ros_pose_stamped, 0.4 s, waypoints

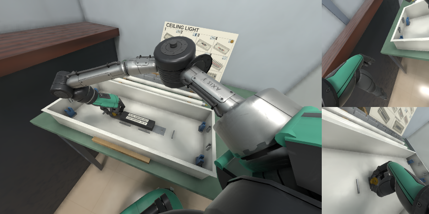R 537 -62 23, 0 0 -100, 1 -100 0, 17, tips 14 32 123, 24 62 125, 6 66 125, -11 43 56, -22 42 51. L 461 285 141, 0 0 -100, -100 0 0, 96, tips 15 12 123, 21 -106 124, 4 -106 125, -13 -107 122, -28 -104 102. Base. Head -32 37. Camera 152 -46 427, 56 -42 -72, -52 -85 9
right_pose: {position: {x: 0.5368, y: -0.0616, z: 0.0226}, orientation: {x: 1.000, y: 0.003, z: 0.001, w: 0.002}}
right_gripper: {position: 0.0167}
right_thumb: {thumb_x: 0.0139, thumb_y: 0.0322, thumb_z: 0.1235}
right_index: {index_x: 0.0241, index_y: 0.0622, index_z: 0.1253}
right_middle: {middle_x: 0.0062, middle_y: 0.0655, middle_z: 0.1253}
right_ring: {ring_x: -0.0105, ring_y: 0.0428, ring_z: 0.0556}
right_little: {little_x: -0.0220, little_y: 0.0420, little_z: 0.0506}
left_pose: {position: {x: 0.4612, y: 0.2849, z: 0.1409}, orientation: {x: 0.707, y: -0.707, z: -0.001, w: 0.000}}
left_gripper: {position: 0.0960}
left_thumb: {thumb_x: 0.0150, thumb_y: 0.0120, thumb_z: 0.1231}
left_index: {index_x: 0.0211, index_y: -0.1057, index_z: 0.1242}
left_middle: {middle_x: 0.0040, middle_y: -0.1062, middle_z: 0.1253}
left_ring: {ring_x: -0.0126, ring_y: -0.1069, ring_z: 0.1215}
left_little: {little_x: -0.0281, little_y: -0.1044, little_z: 0.1022}
base: {forward: 0.0000, left: 0.0000, turn_left: 0.000}
head: {pan: -0.553, tilt: 0.647}

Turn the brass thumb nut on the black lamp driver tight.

right_pose: {position: {x: 0.5364, y: -0.0610, z: 0.0251}, orientation: {x: 0.996, y: -0.086, z: 0.000, w: 0.003}}
right_gripper: {position: 0.0019}
right_thumb: {thumb_x: 0.0173, thumb_y: 0.0505, thumb_z: 0.1168}
right_index: {index_x: 0.0217, index_y: 0.0525, index_z: 0.1223}
right_middle: {middle_x: 0.0057, middle_y: 0.0560, middle_z: 0.1213}
right_ring: {ring_x: -0.0103, ring_y: 0.0426, ring_z: 0.0556}
right_little: {little_x: -0.0216, little_y: 0.0419, little_z: 0.0506}
left_pose: {position: {x: 0.4607, y: 0.2849, z: 0.1412}, orientation: {x: 0.707, y: -0.707, z: 0.000, w: 0.000}}
head: {pan: -0.551, tilt: 0.648}
